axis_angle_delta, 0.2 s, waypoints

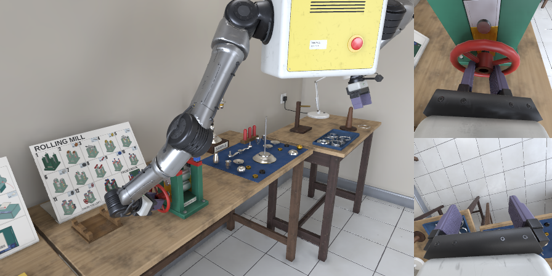R 326 -422 321, -31 -21 -93, -57 82 0, 94. L 67 530 70, 66 -62 -42, -74 -61 -26, 31. Base. Camera -878 466 625, 94 -13 -32, -14 -99 -2

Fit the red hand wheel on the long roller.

right position: 0.0 0.0 0.0
left position: 0.7 -0.8 0.1; rotation: -0.78 -0.61 0.16 0.3; gripper: 0.0
base: 0.0 0.0 0.0
